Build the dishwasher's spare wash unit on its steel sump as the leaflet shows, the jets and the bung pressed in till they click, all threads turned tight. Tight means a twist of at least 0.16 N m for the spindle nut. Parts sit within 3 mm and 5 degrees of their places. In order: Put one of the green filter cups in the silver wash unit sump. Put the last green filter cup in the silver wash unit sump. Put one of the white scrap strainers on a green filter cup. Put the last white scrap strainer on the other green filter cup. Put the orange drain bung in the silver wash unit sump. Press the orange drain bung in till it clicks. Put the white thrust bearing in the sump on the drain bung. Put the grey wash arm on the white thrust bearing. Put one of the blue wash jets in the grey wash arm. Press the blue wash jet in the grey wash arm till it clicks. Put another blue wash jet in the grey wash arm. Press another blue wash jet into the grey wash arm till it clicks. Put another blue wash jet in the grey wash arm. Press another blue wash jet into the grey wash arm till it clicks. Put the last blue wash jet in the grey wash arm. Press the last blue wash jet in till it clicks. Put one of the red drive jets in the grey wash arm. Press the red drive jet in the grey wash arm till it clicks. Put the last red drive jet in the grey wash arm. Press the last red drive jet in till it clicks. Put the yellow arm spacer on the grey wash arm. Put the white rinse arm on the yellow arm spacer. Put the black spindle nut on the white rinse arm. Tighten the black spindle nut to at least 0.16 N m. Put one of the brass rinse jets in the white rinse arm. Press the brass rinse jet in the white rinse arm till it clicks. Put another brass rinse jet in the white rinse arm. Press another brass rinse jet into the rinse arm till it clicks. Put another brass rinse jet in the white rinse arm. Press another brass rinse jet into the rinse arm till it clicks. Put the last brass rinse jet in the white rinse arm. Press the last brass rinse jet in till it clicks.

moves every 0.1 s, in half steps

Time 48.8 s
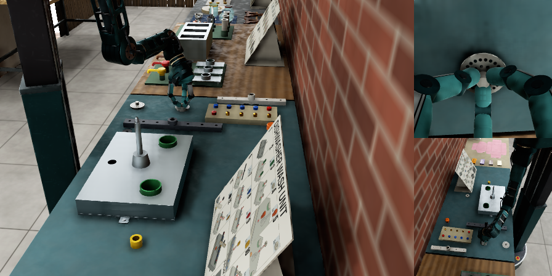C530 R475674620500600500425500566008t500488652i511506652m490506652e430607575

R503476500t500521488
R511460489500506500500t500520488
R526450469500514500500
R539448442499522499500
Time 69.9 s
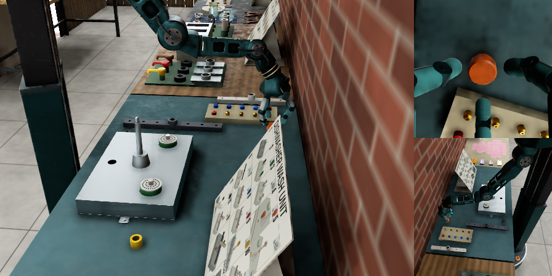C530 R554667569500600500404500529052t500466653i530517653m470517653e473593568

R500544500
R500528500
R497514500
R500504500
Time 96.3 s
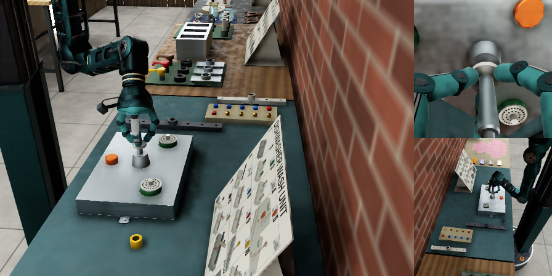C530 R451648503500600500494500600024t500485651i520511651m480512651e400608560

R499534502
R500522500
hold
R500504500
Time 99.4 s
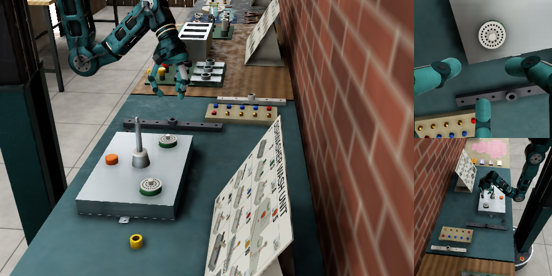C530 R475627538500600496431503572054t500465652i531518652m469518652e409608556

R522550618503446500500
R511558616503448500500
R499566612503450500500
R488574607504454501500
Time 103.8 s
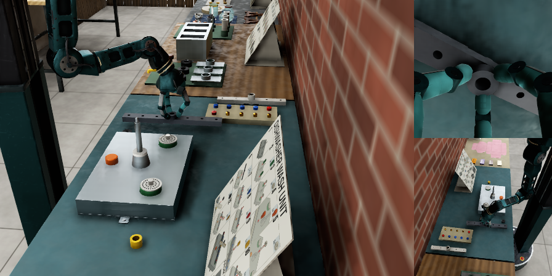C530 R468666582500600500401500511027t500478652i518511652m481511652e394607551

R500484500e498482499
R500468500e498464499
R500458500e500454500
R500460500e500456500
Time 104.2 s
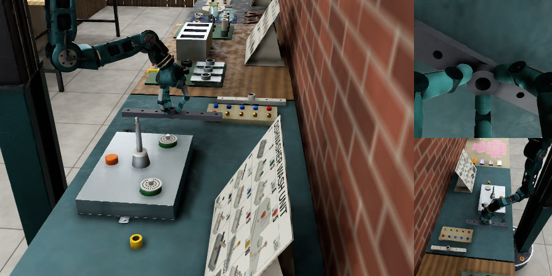C530 R468662582500600500401500511027t500478652i518511652m481511652e394602550

R500470500e500466500
hold
hold
hold
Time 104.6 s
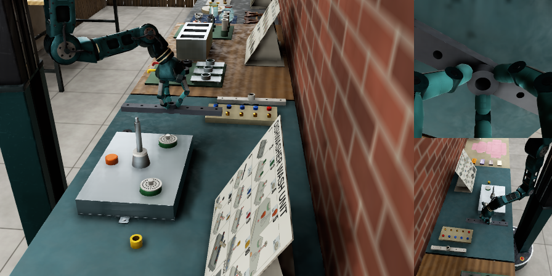C530 R468657582500600500401500511027t500478652i518511652m481511652e394597551

hold
R500498500
R506488492498506499500
R513474478498512499500
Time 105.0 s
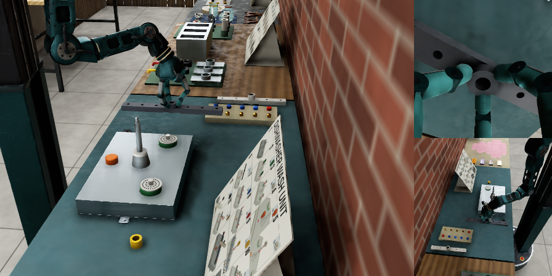C530 R469655581500600500401500514027t500478652i518511652m481511652e394597551

R523462457498522499500
R530454440498532499500
R530448419496542499500
R529446400496548499500
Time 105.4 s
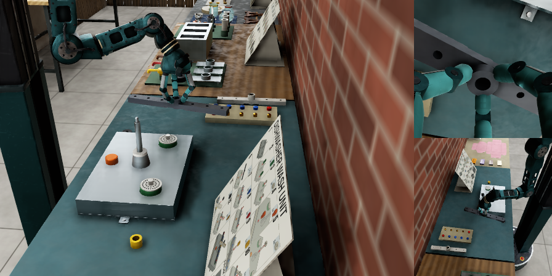C530 R475645567500600498407501538027t500478652i518511652m481511652e396598553

R520444389496554499500i465480473
R507444385496556499500
R494448383496558499500
R484448384497560500500
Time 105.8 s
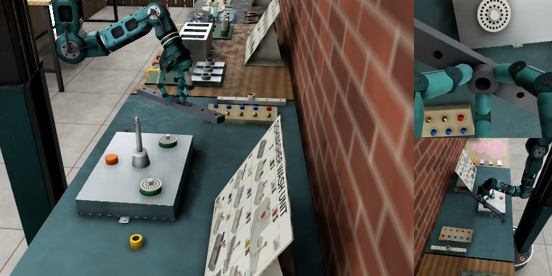C530 R475633543500600497430502571027t500478652i518511652m481511652e400598556

R470450386499560502500
R461454392499560502500
R451458397500560500500
R445462405498560499500
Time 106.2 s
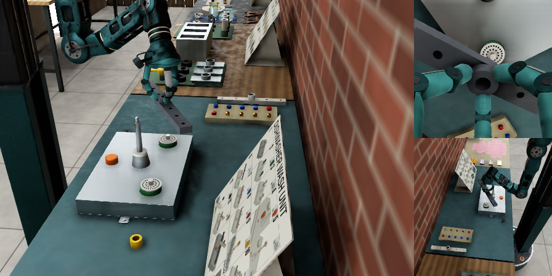C530 R468625523499600498461501592027t500478652i518511652m481511652e406598556

R442468420498554499500
R444474434501548498500
R448482449501540498500
R456490459500534500500
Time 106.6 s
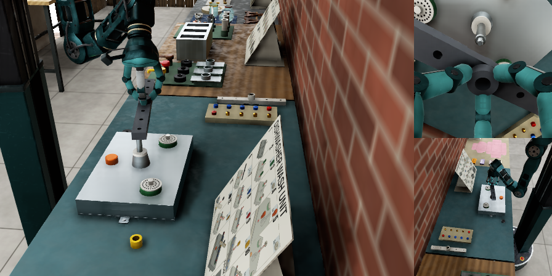C530 R455618508500600500499500600027t500478652i518511652m481511652e408598554

R466500471500526500500
R475506480500518500500
R486508492500510500500
R495504497499504502500
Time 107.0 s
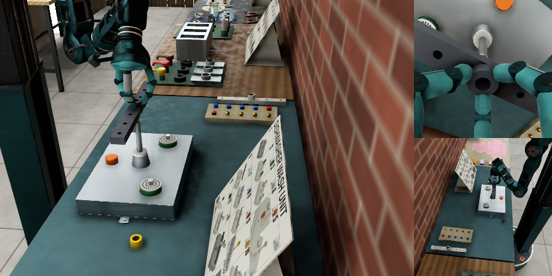C530 R451619505501600500510500599027t500478652i518511652m481511652e408598554

hold
hold
R502514501
R502526501
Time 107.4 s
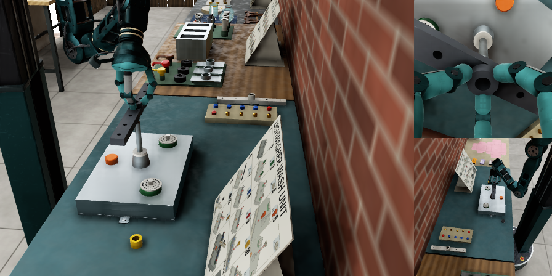C530 R451621504500600500510501599027t500478652i518511652m481511652e407598554

R500532500
R500528500
R500520500500502500500i464481473m536479471
R500514500i464481473
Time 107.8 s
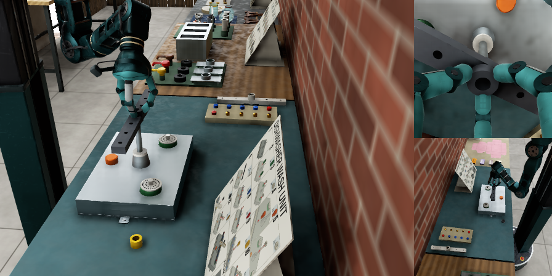C530 R451626504500600500511500599027t500478652i518511652m481511652e405598556

R500512500i464481473
R500512500i464481474
Ri464481474m536479472
Ri464481474
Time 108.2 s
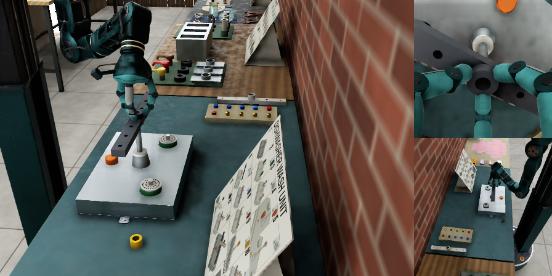C530 R451627504500600500511500599027t500478652i518511652m481511652e404598556

Ri464481474
Ri464481474
R500504500i464481474
R500520500i464481474
R499540502i464481474
R499558502i464481474
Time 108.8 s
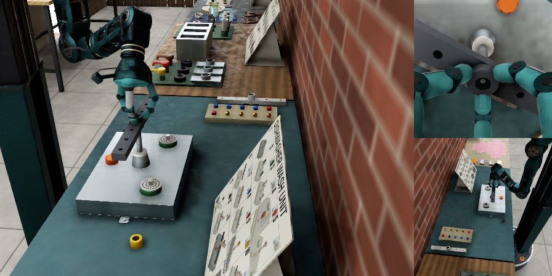C530 R451631504500600500511500599027t500478652i518511652m481511652e403598557

R500570500i464481474
R500572500i464481474
R500564500i464481474
R500546500i464481474
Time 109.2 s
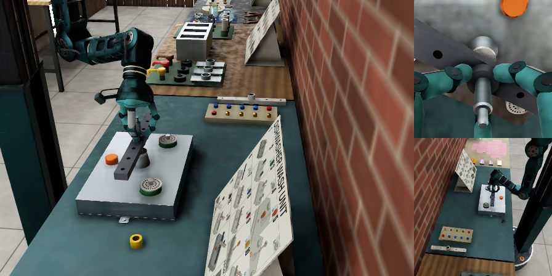C530 R451645504500600500511500599027t500478652i518511652m481511652e400598560

R500530500i464481474
R500514500i464481474
Ri464481474
Ri464481474
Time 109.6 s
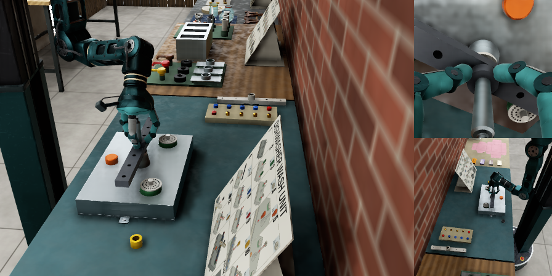C530 R451649504500600500511500599027t500478652i519511652m481511652e399598560

R500502500i464481474
Rt500523488i472485482m529484481
Rt500508496i489494495m511494495
Rt500499500i500500501m500500501
Rt500499500i501500500m499501500
Rt500499500i501501500m499501500
Rt500499499i501501499m499501499
Rt500495500i505503500m495503500
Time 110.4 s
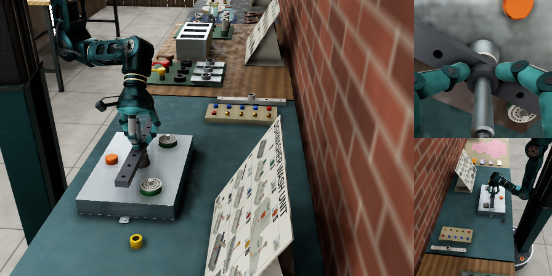C530 R451649504500600500511500599033t500475652i521512652m478512652e399598560

Rt500490500i509505500m491505500
Rt500493500i507504500m493504500
Rt500496500
R500500500
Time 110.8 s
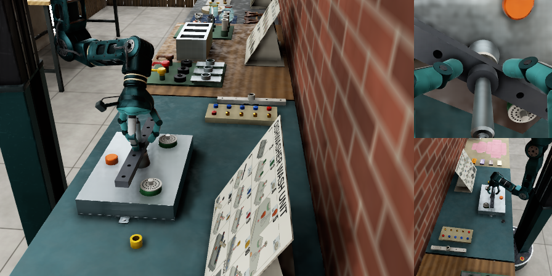C530 R451649504500600500511500599050t500467652i529516652m471517652e399598560

R500484500
R500464500
R500442500
R500428500
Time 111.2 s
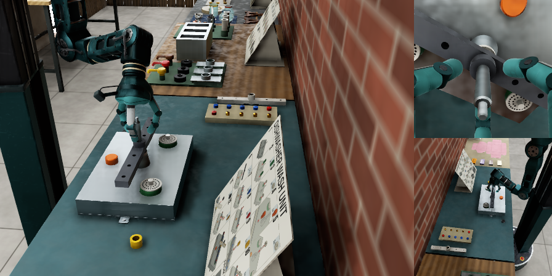C530 R451640504500600499511501599050t500467652i529517652m471517652e400598559

R503424500500498500500
R509430501
R525444506500492500500
R545456512500486500500
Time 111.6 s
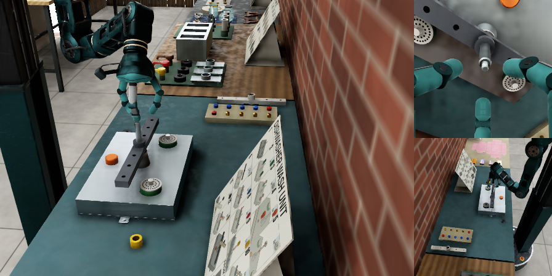C530 R455626505500600499507501600050t500467652i529517652m471517652e405598556

R568468526500478503500
R584476537500472503500
R598484552500468500500
R603490565501466498500
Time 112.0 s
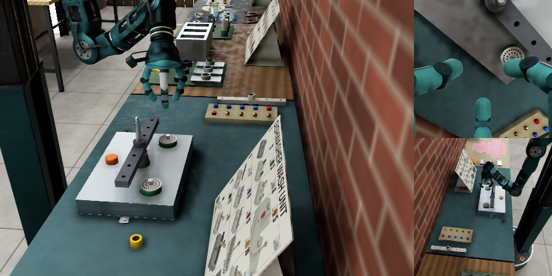C530 R473621514499600499487501599050t500467652i529517652m471517652e416597552

R601496576501466498500
R596502582500466500500
R589508589498466499500
R584512596500466497500
